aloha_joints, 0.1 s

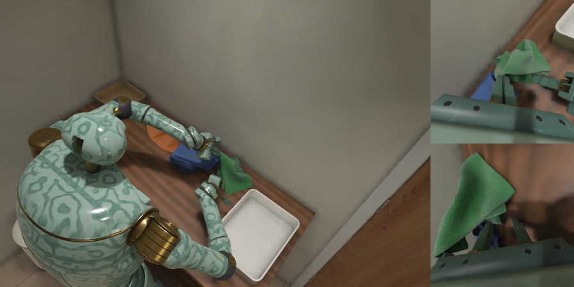R joints 36 32 -56 103 24 -65 -25, 551 -127 35, 73 20 -65, -63 -19 -76, 42. L joints 91 8 -101 79 64 -61 38, 612 -63 148, 59 -29 -75, -78 -44 -44, 3. Torso joints 319. Base. Camera -182 -524 1249, 57 34 -75, 61 -79 10
[1.582, 0.137, -1.768, 1.386, 1.121, -1.065, 0.664, 0.02, 0.620, 0.566, -0.976, 1.802, 0.415, -1.137, -0.433, 0.38, 0.319, 0.000, 0.000, 0.000]

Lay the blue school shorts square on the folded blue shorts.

[1.570, 0.160, -1.746, 1.394, 1.125, -1.029, 0.672, 0.00, 0.629, 0.551, -0.976, 1.769, 0.404, -1.115, -0.437, 0.38, 0.319, 0.000, 0.000, 0.000]
